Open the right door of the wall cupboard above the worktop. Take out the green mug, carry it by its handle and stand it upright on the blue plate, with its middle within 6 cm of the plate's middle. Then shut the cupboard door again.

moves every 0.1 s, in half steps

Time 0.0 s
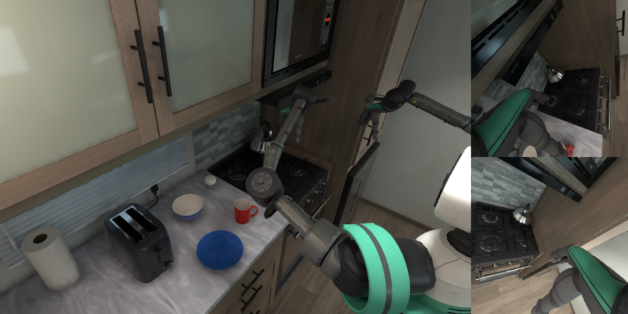C534 R632625489500600500492500600096t515488623i521606624m504606625r487607622l472604602e697603413 L556626482500600500508500400096t515512623i521394624m504394625r487393622l472396602e520621396

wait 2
Li501500500r500511501l500502501
Li502500500m501500500r500542494l502524507
Li502500500m502500500r502563467l506554496
Lr503550448l507560468
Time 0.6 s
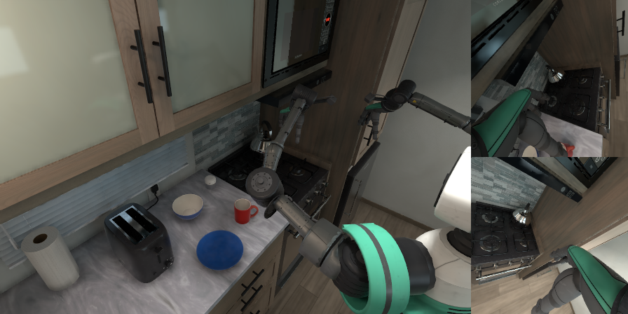C534 R632625489500600500493500600096t515488623i521606624m504606625r487607622l472604602e697603413 L556626482500600500508500400096t515512623i523395624m505394625r488439612l474425609e520621396

Ll505537455
Ll501510466
Ll500500486
Li500502501r500499495l500499494
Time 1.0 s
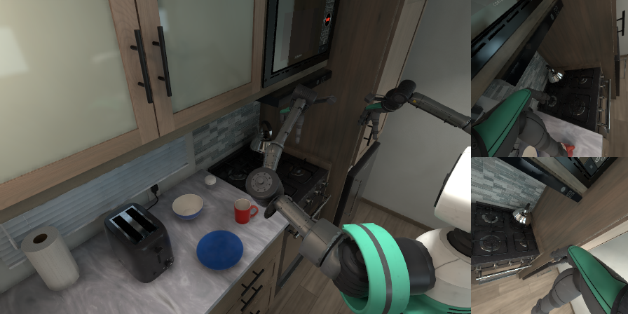C534 R632625489500600500493500600096t515488623i521606624m504606625r487607622l472604602e697603413 L556626482500600500508500400096t515512623i523394624m506394625r490461570l478462563e520621396

L489486486506492499500t500499500i500504501m500501500
L470466464518482496500t500491502i500507502m500505500l501500497
R500498498 L454450449525474494500t500498501i500503500m500503500l500500499
L450446441527472494500t500495501i501503500m500505500
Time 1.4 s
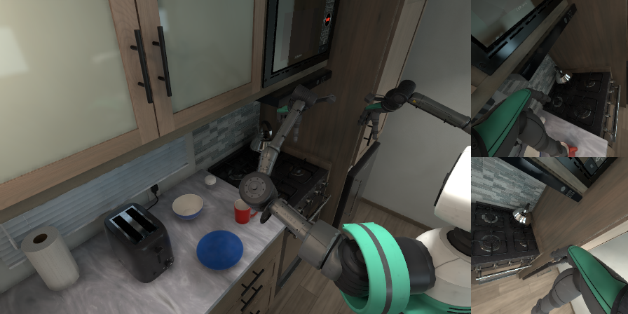C534 R632625489500600500492500600096t515488623i521606624m504606625r487607622l472604602e697603413 L551620476502599511519510402093t515507624i523401626m506397625r490460566l479461559e514622390

L453446443527472494500t500495500i501503499m500505500
L453448445525472494500i500504500m500505500
L454450447525472494500t500496500i500505500m500505500
L456448446525472494500t500495500i500505500m500505500
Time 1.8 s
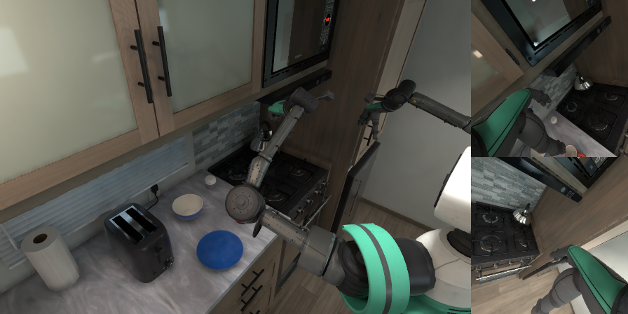C534 R632625489500600500492500600096t515488623i521606624m504606625r487607622l472604602e697603413 L541609465502595531539527412083t515502625i524405625m506403625r490460566l478461559e506623379

L456448446526472496500i500505500m500510500
L454448447526472496500t500495500i500505500m501505500
L454450447525472494500t500492500i500505500m501505500
L456450446525472494500t500496500i500505500m500505500
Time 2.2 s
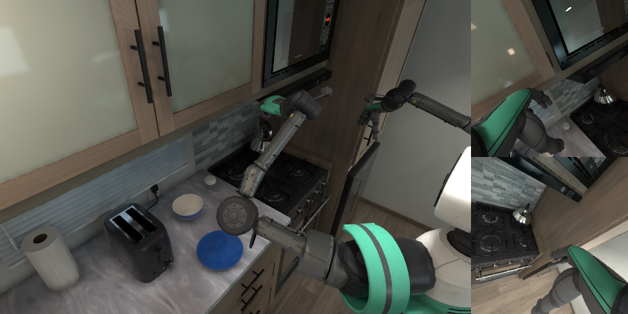C534 R632625489500600500493500600096t515488623i521606624m504606625r487607622l472604602e697603413 L531598455497587548557541429069t515495625i524412625m507411625r490460566l478461559e501623369

L456450446525470494500t500492500i500505500m500511500
L456450448527472494500t500496500i500505500m500505500e488494462
L456452448527472494500t500491500i500509500m500505500e488496462
L456452446527474494500t500491500i500505500m500505500e490496463
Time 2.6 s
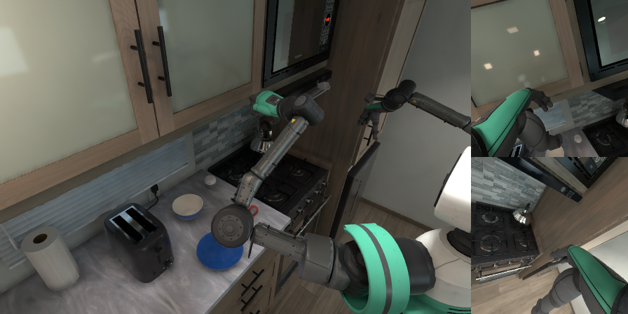C534 R632625489500600500492500600096t515488623i521606624m504606625r487607622l472604602e697603413 L521587445489577563571551451054t515488625i524419625m506419625r490460566l478461559e498622361

L456456446529476494500t500497500i500505500
L454462449532476495500t500497500i500504500m500504500
L454466451532478495500t500495499m500503499r500500499
L455468453532480495500t501485497i499508499m500507498r500500497l501499498
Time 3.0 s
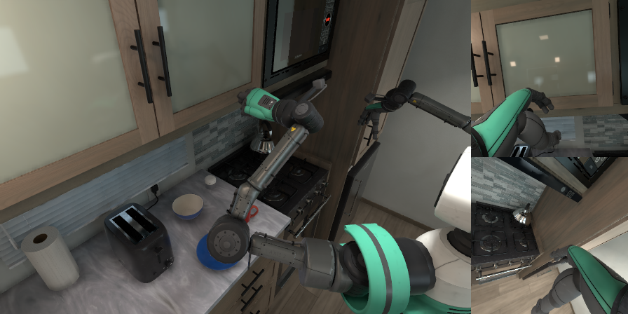C534 R632625489500600500493500600096t515488623i521606624m504606625r487607622l472604602e697603413 L512578434480562576580556476041t515481624i524425625m506425625r490460566l478461559e495623352

L457470452534482495500t500498500i500502500m500501500r499500500l501500500
L457470452536482494500t500504501i500498500r500500501
L454470451536482494500t499507501m500497501
L455470453533482493500i500498500
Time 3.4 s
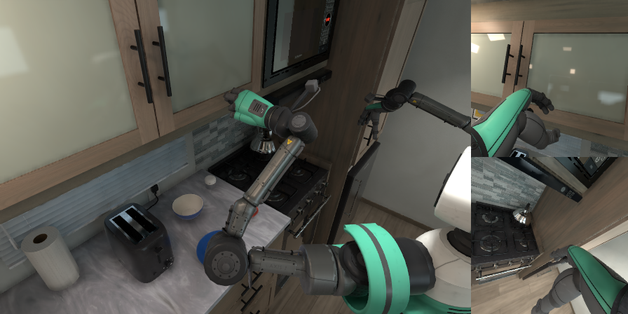C534 R632625489500600500493500600096t515488623i521606624m504606625r487607622l472604602e697603413 L502571425471542586583555501038t515479624i523426625m506426625r490460566l479461559e494626341

L457470454533482493500
L457470454534482495500
L455470454536480494500
L455470454536480494500
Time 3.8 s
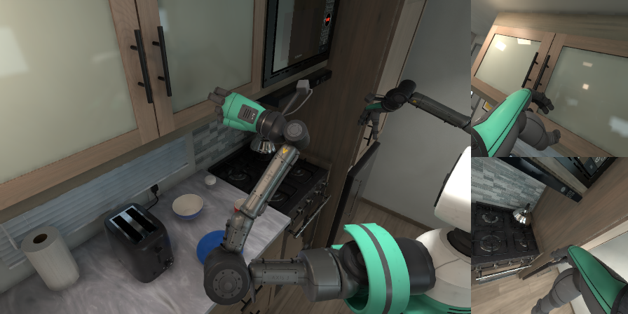C534 R632625489500600500493500600096t515488623i521606624m504606625r487607622l472604602e697603413 L492564415461521590584548525040t515481624i523426625m506426625r490460566l479461559e494628333

L457470454534482495500
L457470454534482495500
L455470454536482494500
L456472456536480494500
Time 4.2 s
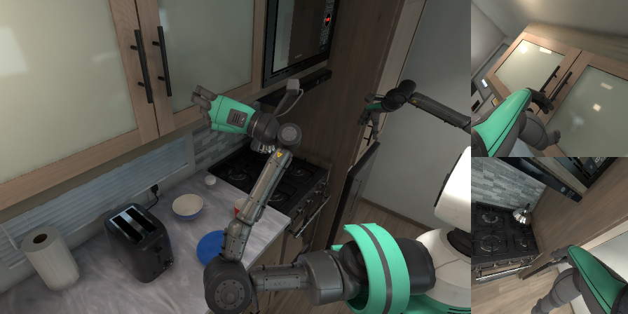C534 R632625489500600500493500600096t515488623i521606624m504606625r487607622l472604602e697603413 L483557405450501587581536546040t515481624i523426625m506426625r490460566l479461559e495629328

R500500500 L456472456534480495500
L456470456533482493500
L456468456535482492500
L458468458536480494500
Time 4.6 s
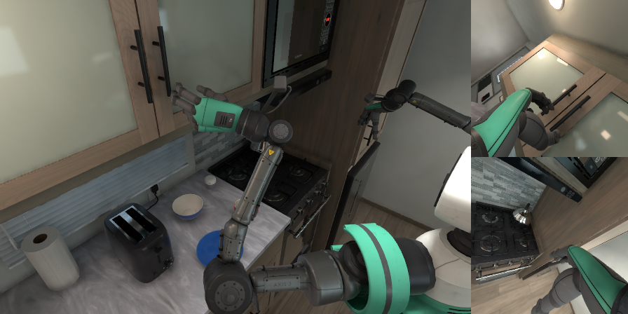C534 R632625489500600500493500600096t515488623i521606624m504606625r487607622l472604602e697603413 L473550396439483577575518563040t515481624i523426625m506426625r490460566l479461559e495629329

L468478468526486496500
L484490485512494499500
hold
hold
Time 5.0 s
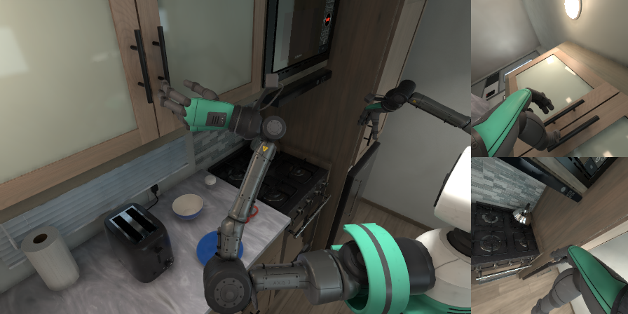C534 R632625489500600500493500600096t515488623i521606624m504606625r487607622l472604602e697603413 L468547391434475571571509570040t515481624i523426625m506426625r490460566l479461559e495629330

L501496506
L491486535t500497500i500501500m500501500
L479476564t501492499i500504499m500503499r500500499l500500499
L470474576t500499500i500501500m500501500r499500500l500500501
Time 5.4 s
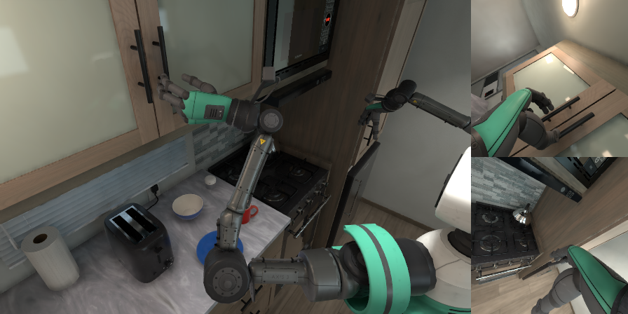C534 R632625488500600500493500600096t515488623i521606624m504606625r487607622l472604602e697603413 L466544397434475571571509570036t515477624i523427625m506427625r490460566l479461559e494627337

L465478573t500492499i500504500m500504500r500500499l500500499
L465482557t499501501i500500501m500501501r500500501l500500501
L469486537t500498500i500501500m500501500
L481490516t501487497i499507499m500507498r500499498l500499498
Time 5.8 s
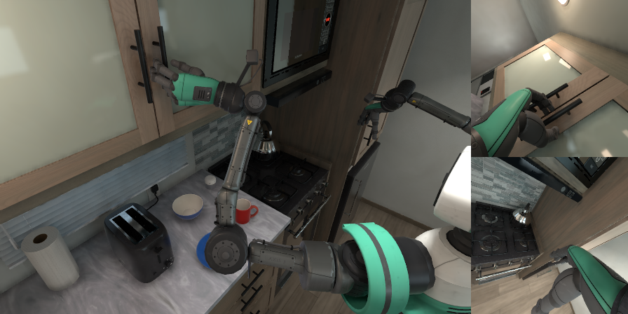C534 R632625489500600500493500600096t515488623i521606624m504606625r487607622l472604602e697603413 L459540410434476571571509570031t515475624i523429625m506429625r490460566l479461560e495625349

Lt500497499i500503499m500502499r500499500l500500499
Lt500504501i501500500m500500501r500500501l501500500
Lt499505502i501500501m500500502
Lt500499501i500502501m500503501l500500501
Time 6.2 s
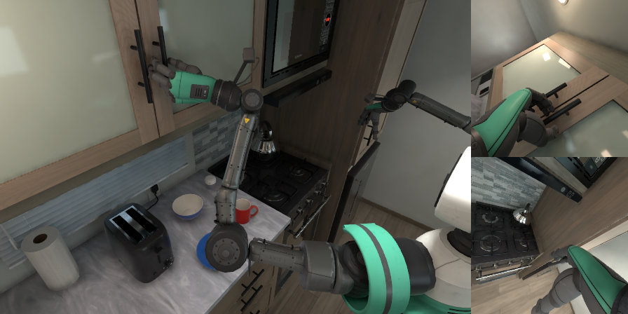C534 R632625489500600500492500600096t515488623i521606624m504606625r487607622l472604602e697603413 L458539410434475571571509570027t515473624i524432625m506431625r490460566l479461559e495625350

Li500504500m500505500
Lt500495500i500506500m500506500
Lt500496500i500505500m500506500
Lt500496500i500505500m500506500
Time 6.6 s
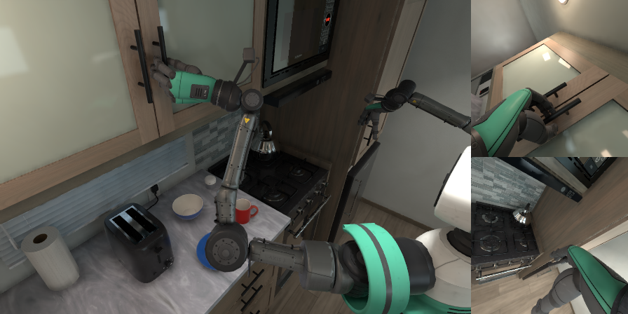C534 R632625489500600500493500600096t515488623i521606624m504606625r487607622l472604602e697603413 L458539411434475571571509570015t515468624i524438626m506439626r490460566l478461560e495625350

Lt500496500i500506500m500506500
Lt500496500i500506500m500506500
Lt500496500i500506500m500506500
Lt500496500i500501499m500505499
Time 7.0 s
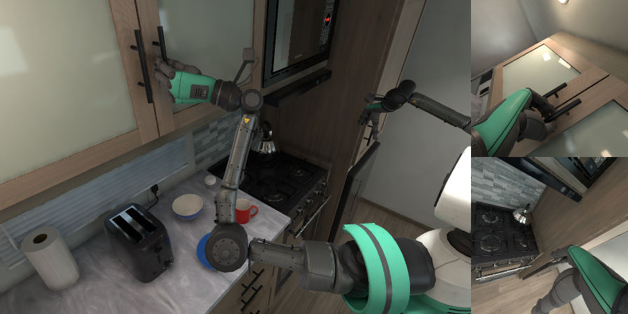C534 R632625489500600500493500600096t515488623i521606624m504606625r487607622l472604602e697603413 L458540410434475571571509570004t515463624i524443626m506446626r490460566l478461560e495625350

Lt500499500i499503499m500501499
Lt501487495i498509497m499505497r500500498l501500499
Lt502476489i497515494m499510494r500500497l501500497
Lt504470484i496519492m499514492r500500497
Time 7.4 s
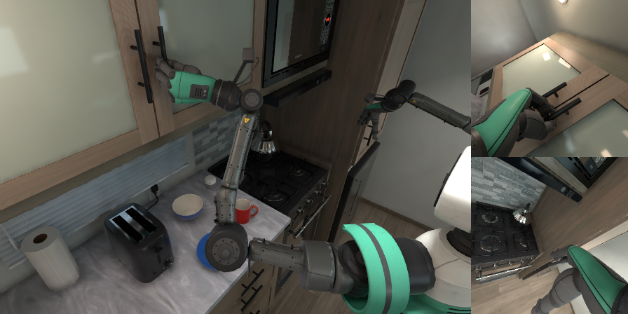C534 R632625489500600500493500600096t515488623i521606624m504606625r487607622l472604602e697603413 L458540411434475571571509570000t516459623i524444626m506450624r490460565l479461558e495625350

Lt503472486r500500497l501500497
Li494519492r500500497
Lt501476488m500506497r500500497l500500498
Lt501476487i492518491m501504498r500500497l500500498
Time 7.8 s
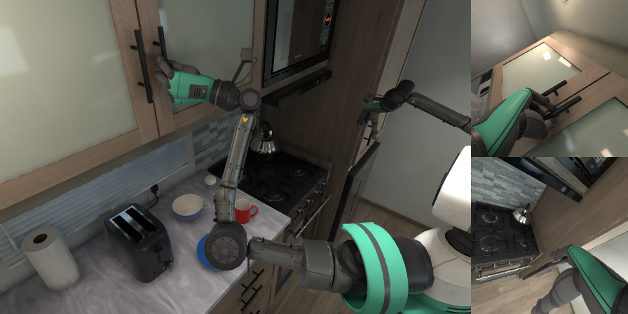C534 R631625489500600500493500600096t515488623i521606624m504606625r487607622l472604602e697603413 L457540412434476571571509569000t518456622i529447625m504458620r490460561l479461555e495625350

Lt500475487m501501500r500500497l500500498
L510496488i493519491m501502499l500499498
L518496478500502502500t503476487i500517493m499506496r500499498l500499498
L530496469500506502500
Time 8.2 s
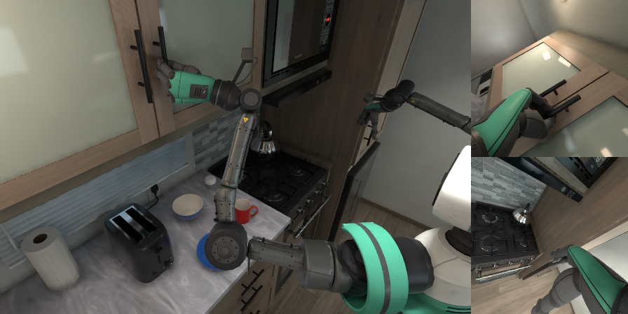C534 R631625490500600500493500600096t515488623i521606624m504606625r487607622l472604602e697603413 L458540412434476572572509569000t518455621i524446625m506456621r490460558l479460553e495625350

L556492457501508504500m499507496r500499498l500499499
L578492446499510506500t501475487i494518492m500505497r499499499l500499499
L592492443500514508500m500504498r499499499l500499499
L595494447500516508500m500502499r499499499
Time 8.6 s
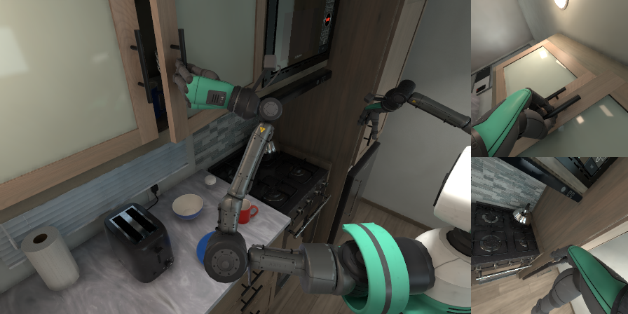C534 R632625489500600500492500600096t515488623i521606624m504606625r487607622l472604602e697603413 L472540404441474576577512563000t516454621i524447625m505460619r490459557l478459551e494626343

L595496455499516506500t503475487i495518491r500498499
L592496462497516507500m500503498
L585496467497514507500t504476487
L580496472499512506500e503490512
